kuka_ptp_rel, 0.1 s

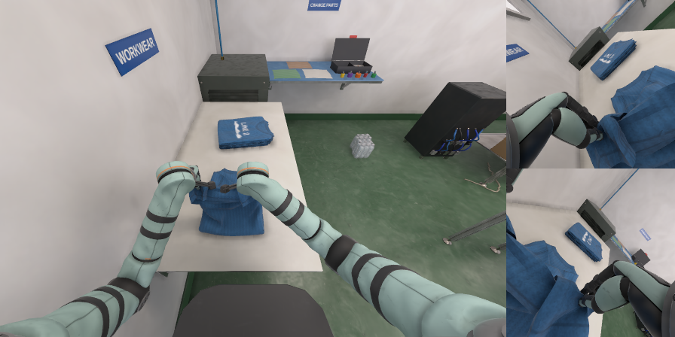R joints 37 4 -40 104 36 -124 94, 463 5 212, 10 -2 -99, 99 -6 10, 0, tips 12 30 105, 18 42 105, 3 42 106. L joints 19 13 -14 121 35 -120 72, 463 197 212, 11 2 -99, -97 -21 -11, 1, tips 12 -26 105, 18 -38 104, 3 -40 105. Torso joints 357. Base. Head 0 45. Camera 90 1 688, 69 0 -73, 0 -100 0

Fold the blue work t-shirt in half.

R: PTP_REL {A1 0.78, A2 0.92, A3 -0.40, A4 -0.47, A5 0.56, A6 0.94, A7 0.16}
L: PTP_REL {A1 0.50, A2 0.11, A3 -0.11, A4 -0.87, A5 -0.15, A6 0.55, A7 -0.04}
L: GRIP(0.0)
